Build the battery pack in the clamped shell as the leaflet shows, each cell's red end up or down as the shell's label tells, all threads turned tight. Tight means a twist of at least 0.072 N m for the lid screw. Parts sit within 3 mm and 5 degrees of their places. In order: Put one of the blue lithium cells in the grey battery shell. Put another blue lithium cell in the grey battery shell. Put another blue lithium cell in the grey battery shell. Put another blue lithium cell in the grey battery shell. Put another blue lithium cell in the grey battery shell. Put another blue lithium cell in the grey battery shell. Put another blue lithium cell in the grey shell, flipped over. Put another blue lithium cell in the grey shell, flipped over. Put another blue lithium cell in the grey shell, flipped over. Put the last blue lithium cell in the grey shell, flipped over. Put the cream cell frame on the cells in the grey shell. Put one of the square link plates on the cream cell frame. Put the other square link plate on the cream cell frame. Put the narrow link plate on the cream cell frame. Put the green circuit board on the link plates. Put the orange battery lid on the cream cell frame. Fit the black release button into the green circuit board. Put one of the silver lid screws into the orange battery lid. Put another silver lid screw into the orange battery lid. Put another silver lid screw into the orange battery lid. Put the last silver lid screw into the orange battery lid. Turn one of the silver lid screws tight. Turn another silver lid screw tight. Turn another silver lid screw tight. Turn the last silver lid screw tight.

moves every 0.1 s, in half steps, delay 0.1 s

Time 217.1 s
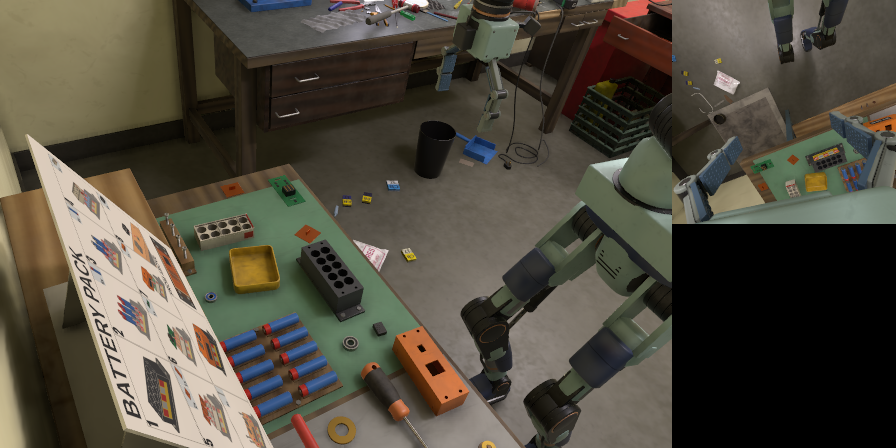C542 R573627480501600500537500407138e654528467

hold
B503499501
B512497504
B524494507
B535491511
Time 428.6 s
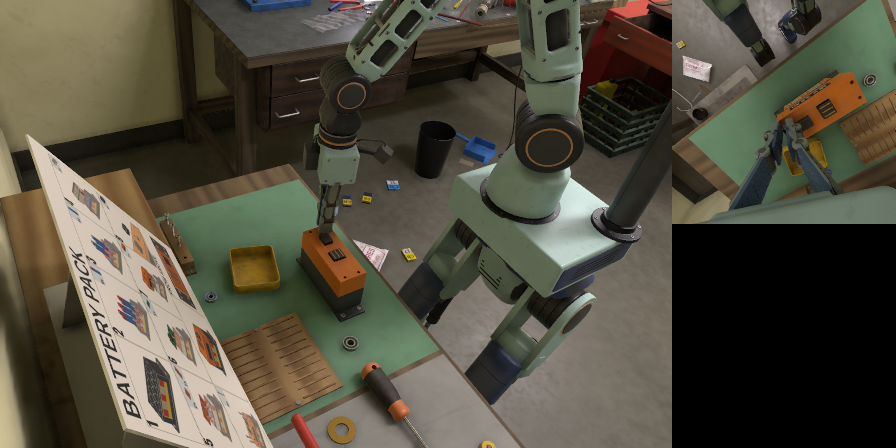C542 R513669443499600501497501400008e568532455

R500502500497612499500
R500502500498612501500
R500502500498612501500
R498502501498612501500
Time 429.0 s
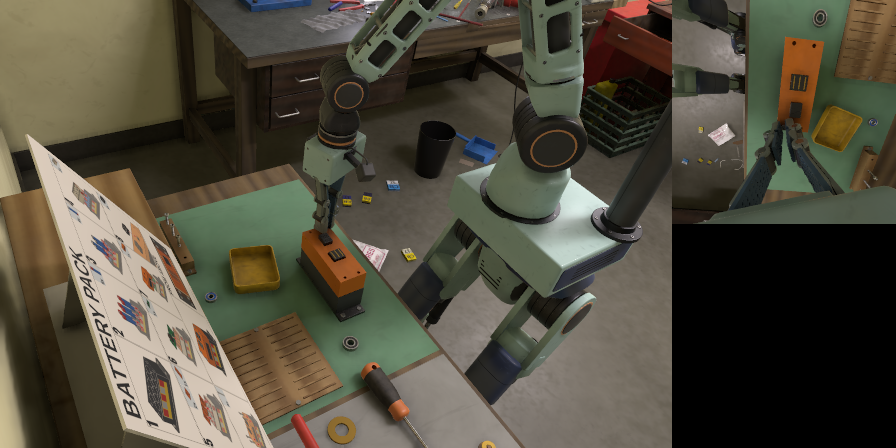C542 R513669442499600501424500435008e568532450

R498502501498612501500
R498502501498612501500
R497502502498612501500e498502489
R497502502500612500500
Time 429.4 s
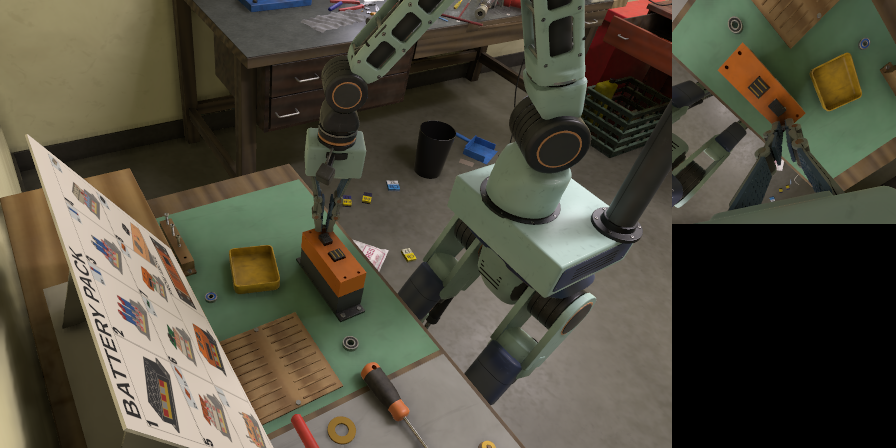C542 R513669442499600500401499514008e568532447

R498502504498612501500
R498502504499614503500
R498502504501612502500
R498502504500602500500
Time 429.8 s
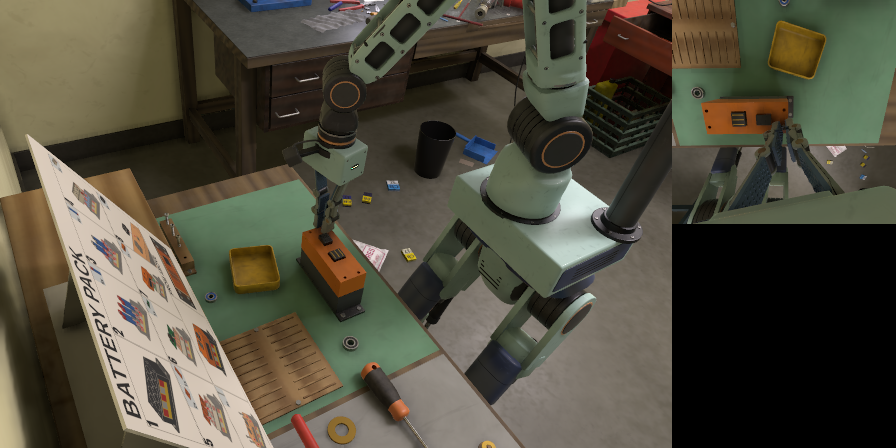C542 R513669442499600500445499583008e569532443

R498502504500564500500
R498502504500524500500
hold
hold
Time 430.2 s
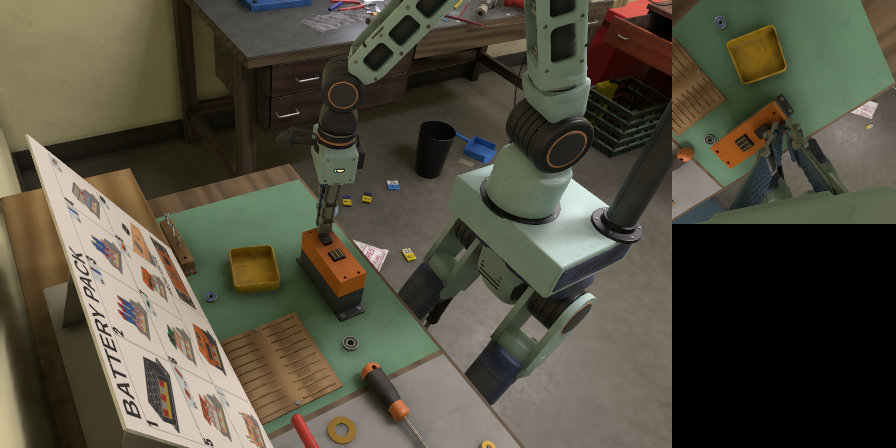C542 R513669442500600500482500598008e569532442

R498502504501498502510
R498502504501498502505
hold
hold
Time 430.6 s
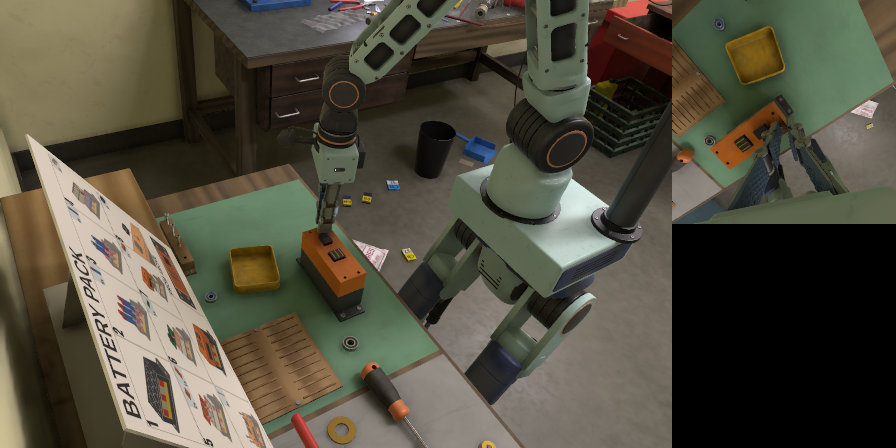C542 R512669443499600500482499598014e569532442

hold
hold
R498490501
R497480499500496500504
R486478500500482500500
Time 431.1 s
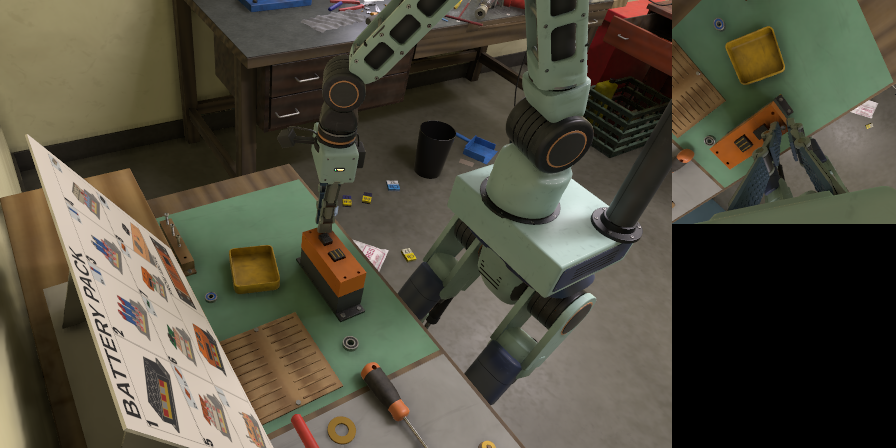C542 R512668443499600501482499598014e571531442

R471486499502466499500
R454498499502450499500
R441506497500434500500e454518510
R430510497500418500500e443524515
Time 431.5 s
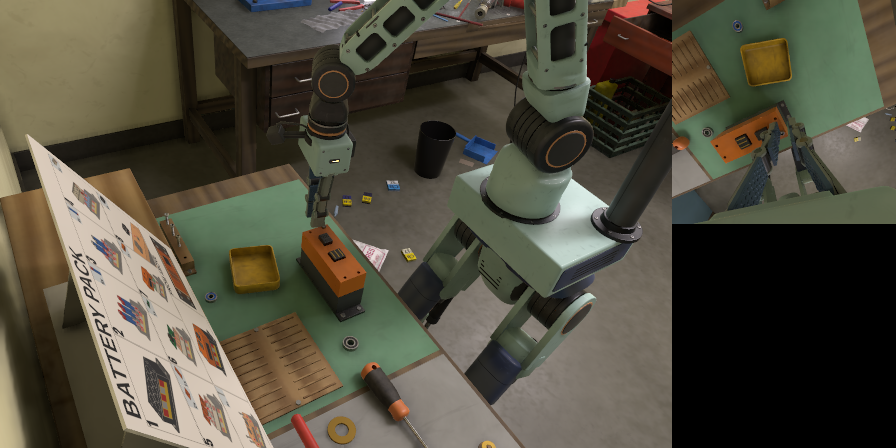C542 R505666443499600501453499588017e565534443

R422512497500410500500e441528516
R419514495500406500500e438534518
R415514497501404502500
R415512497501404502500
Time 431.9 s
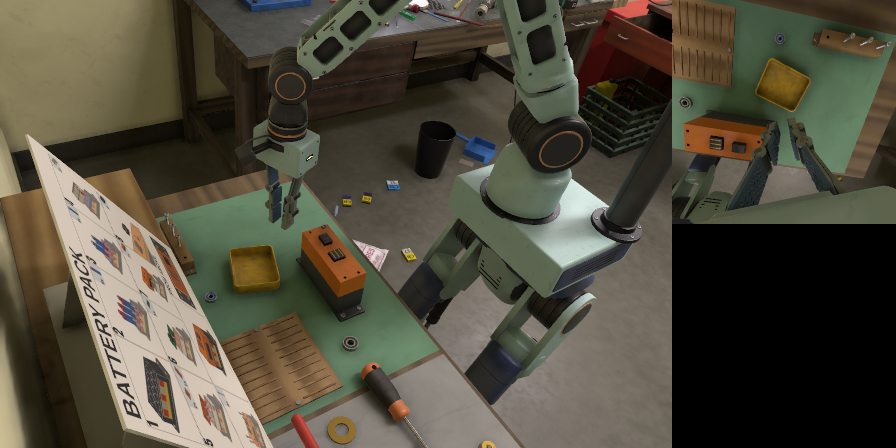C542 R488668442500600500408500540017e551541447

R415512497501402502500
R415514497500402500500
R417514496500402500500
R418512498499404503500
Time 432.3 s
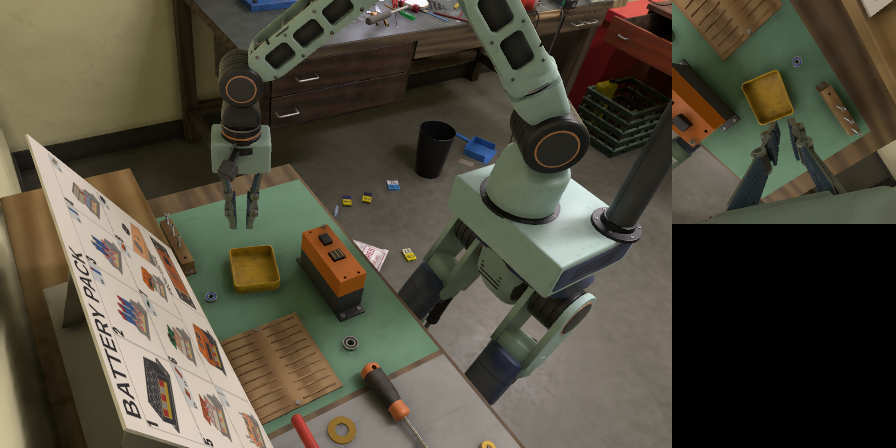C542 R469671441501600500405501468017e538551451

R420512497499408503500e449556532
R427512497501416502500
R437512498501426502500
R448508497498438501500
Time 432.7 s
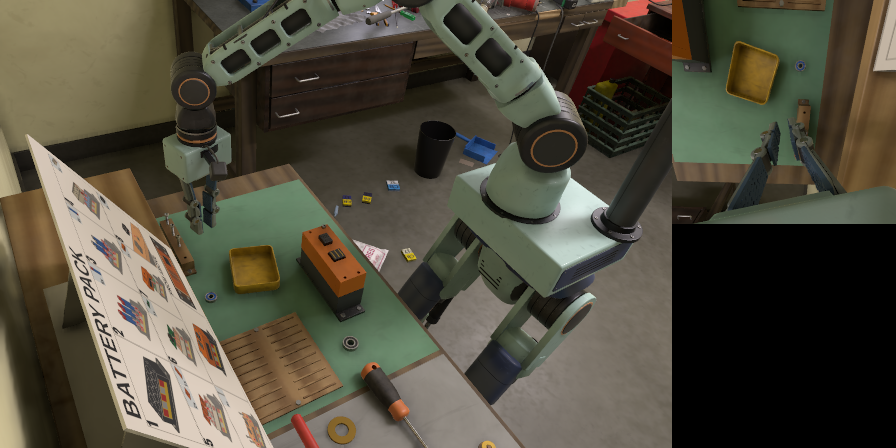C542 R453673440500600501445501417017e527564456

R460506500498452501500
R474504500501468502500
R486502500501482502500
R492500498
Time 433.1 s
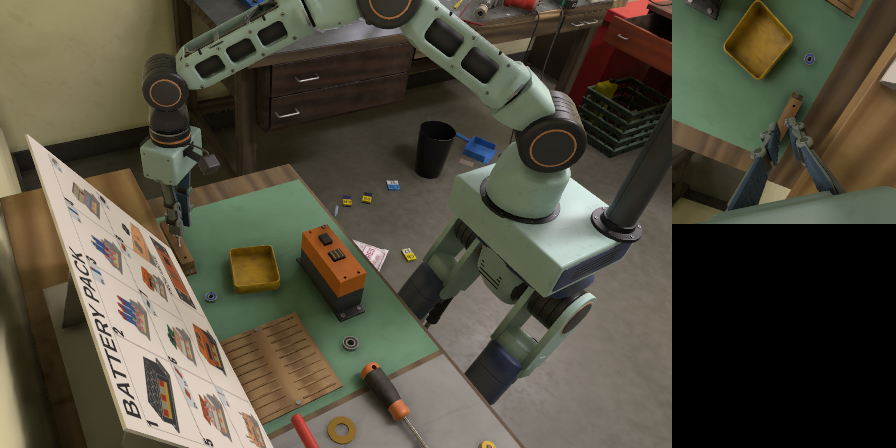C542 R445675440500600500474500404017e523570457

hold
hold
hold
R502512499
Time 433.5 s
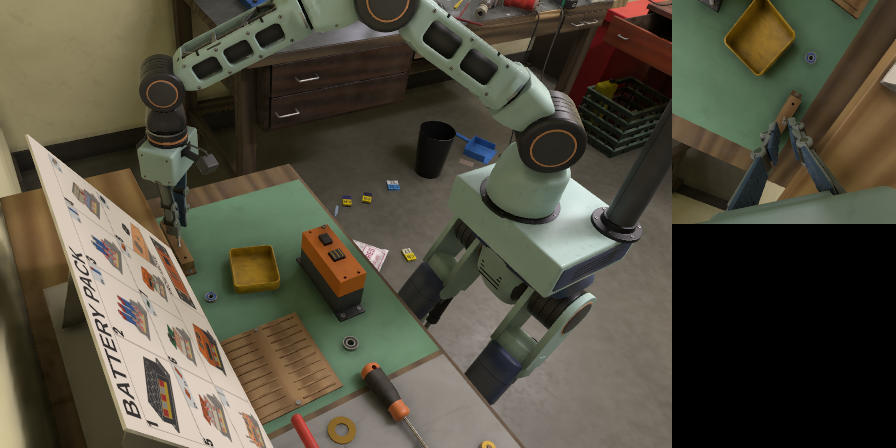C542 R444675440500600500475500403017e523571457

R502524499
R500530500
R499526498
R499514498
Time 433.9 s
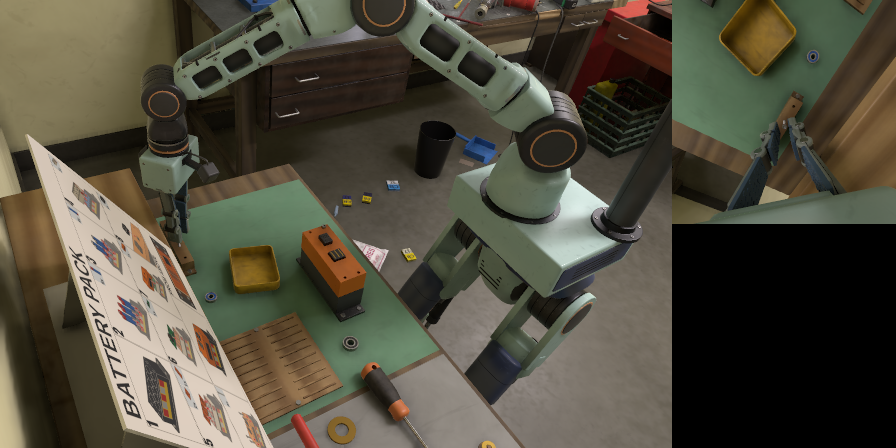C542 R444680440500600500475500403017e522573457

hold
hold
R500500500500498500483
hold
hold
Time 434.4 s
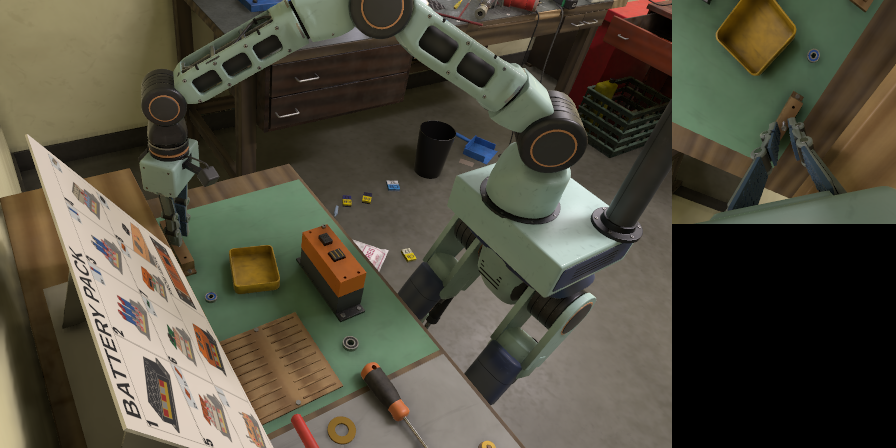C542 R444680439500600500476500403014e522573457

hold
hold
hold
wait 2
R500488500
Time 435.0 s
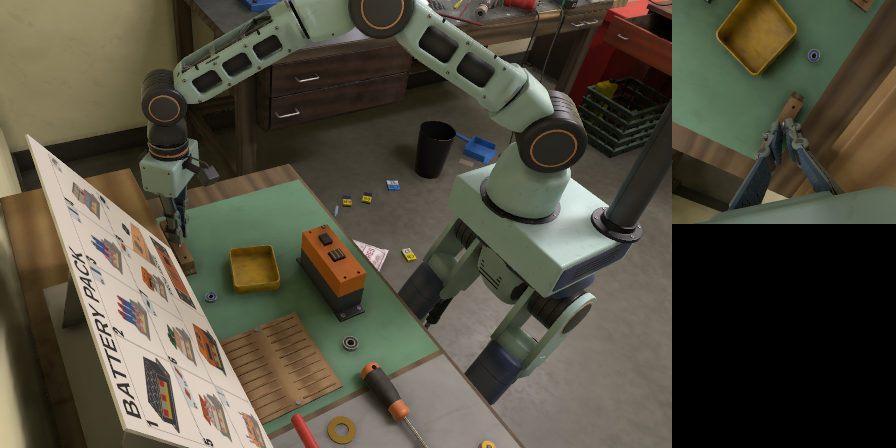C542 R444680439500600500476500403008e522573457

R501472502
R504448500500494500500
R511436495500482500500
R529450489500456500500
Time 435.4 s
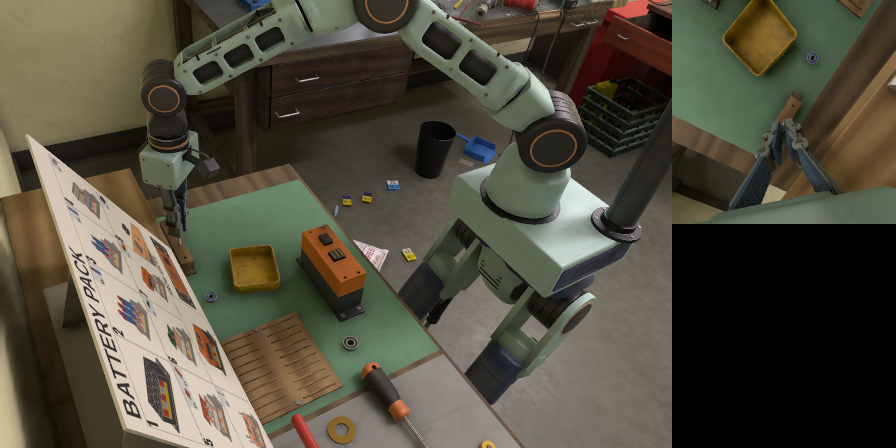C542 R445673439499600500480500402008e525568457

R544476486500432500500e527464523
R555488482502414499500e530466528
R560488478502404499500
R562488475502400499500
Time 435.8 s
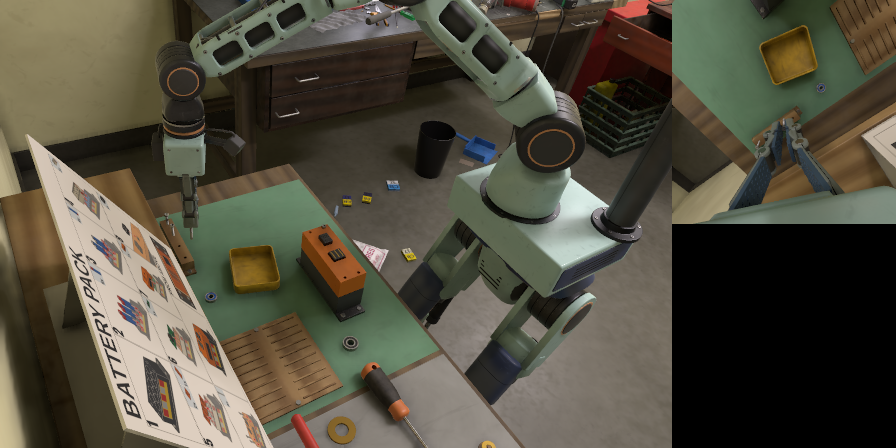C542 R455667436499600501532501405008e532559462

R565488475501398497500
R561488477501402497500
R564488478499400498500
R563488476499400498500e528480529
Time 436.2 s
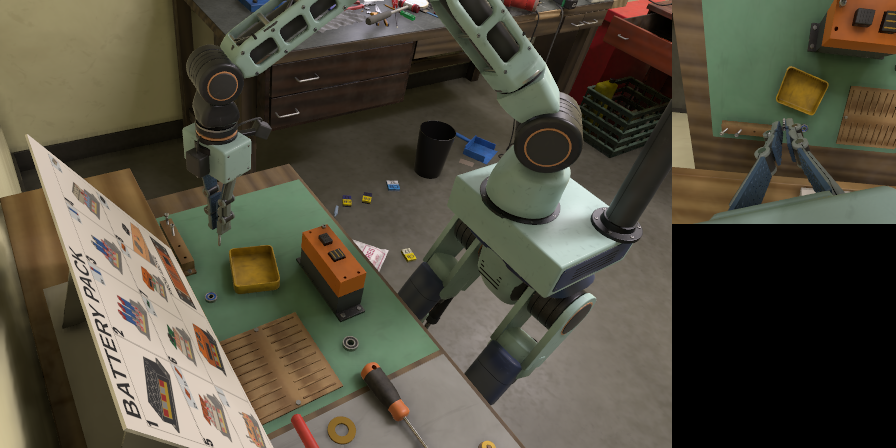C542 R467665432499600501584501446008e537554465

R563488476502398499500e527484530
R561488477502400499500
R563488476501400497500
R564488478501398497500
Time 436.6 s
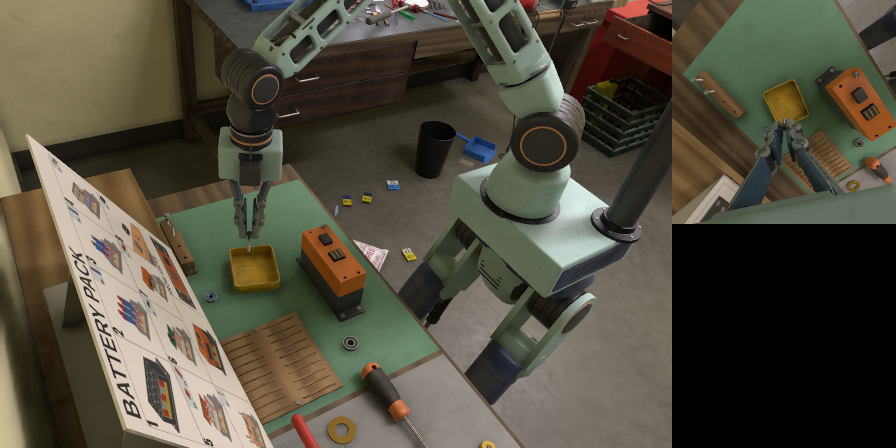C542 R483662426499600501596501527008e545549472

R561488477499400498500
R563488476499400498500e519496530
R563488476502400499500e515500531
R561490477502400499500
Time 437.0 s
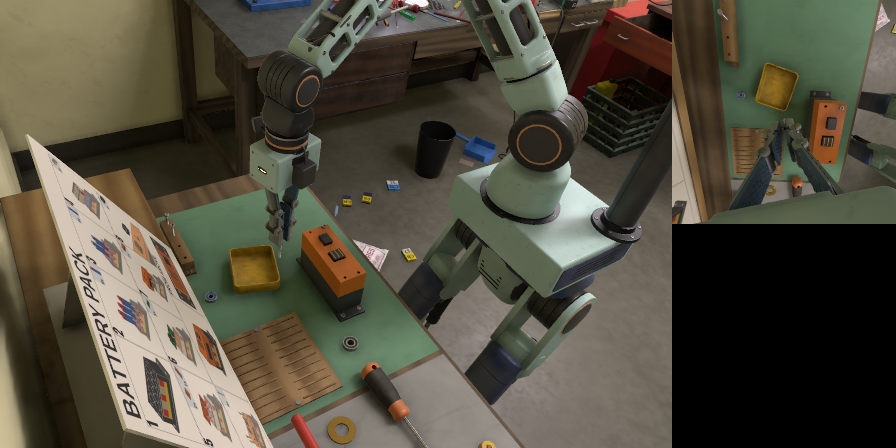C542 R497659422499600501551500586008e550547478

R563488476499400498500
R564488478499398498500
R564488478499400498500
R557490478501408497500
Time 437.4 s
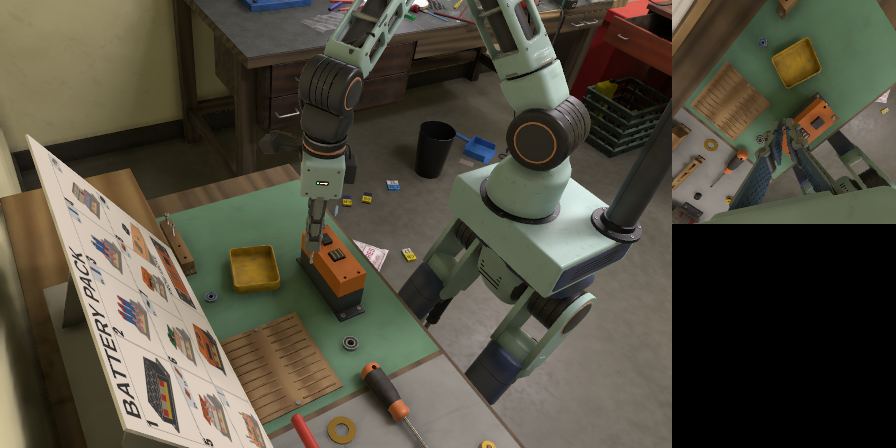C542 R510657417499600501478499598008e552548484

R552492481501418497500e490522525
R542494485501432497500e489522524
R533498488500448500500e489518516
R521508492500468500500e488514508
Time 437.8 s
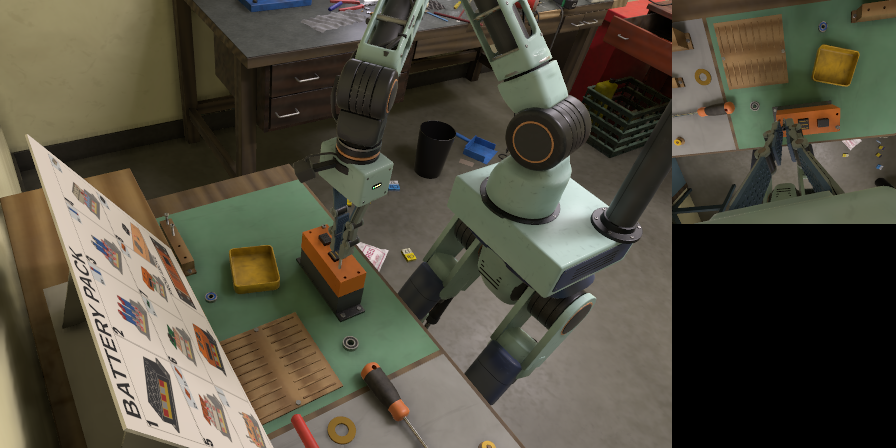C542 R520655414500600501432499573008e551551488

R510518496499486498500e488510500
R503514498e492506498
Re497502499
hold
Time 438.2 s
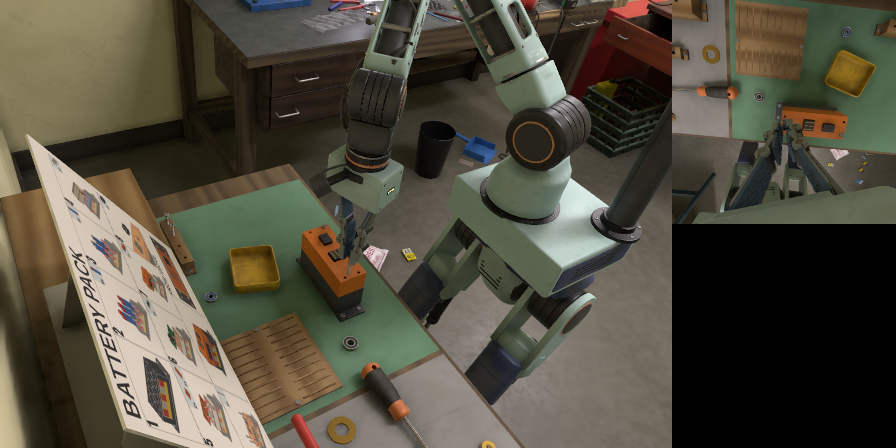C542 R522657413500600501421500562008e549553488

hold
R497502499500500504500
R496502500502500506500
R496504500500500504500
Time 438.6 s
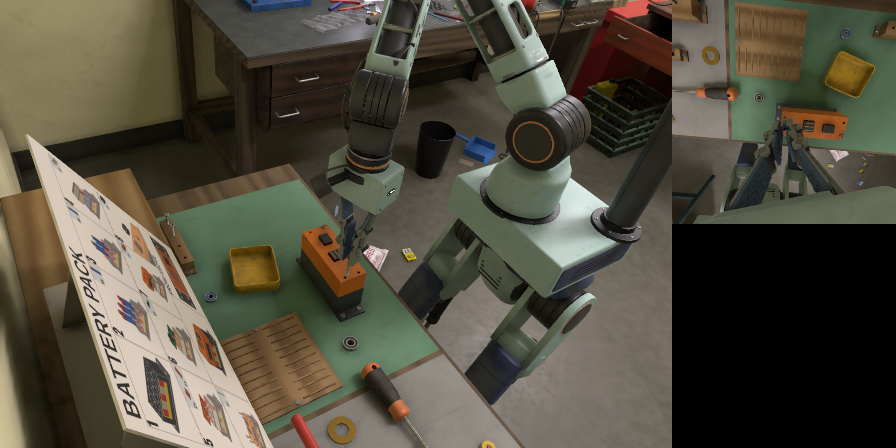C542 R522658412498600501421498562008e550552488

R498508501
R500510500
R500510500
R500508500
